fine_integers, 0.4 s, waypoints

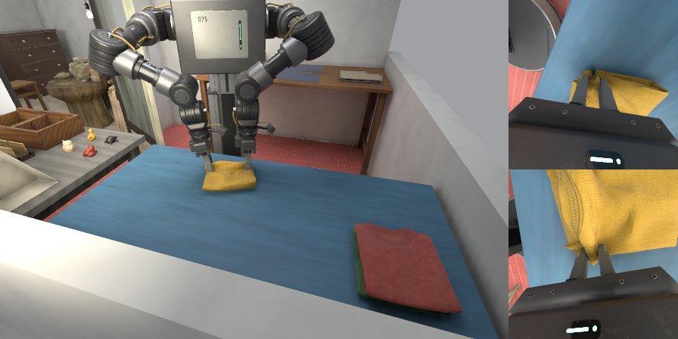R 464 -49 21, 4 17 -99, 100 3 4, 19. L 459 90 22, 4 -2 -100, 100 3 4, 20. Base. Camera 1277 84 527, -84 3 -54, 4 100 -1
46396,-4906,2091,-21123,-21935,-2250,1915,45947,9006,2162,21622,22228,196,1995,0,0,0

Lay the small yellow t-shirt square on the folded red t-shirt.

46984,-4904,1883,-21139,-21932,-2232,1296,46512,9107,1828,21607,22233,192,1235,-15,0,0
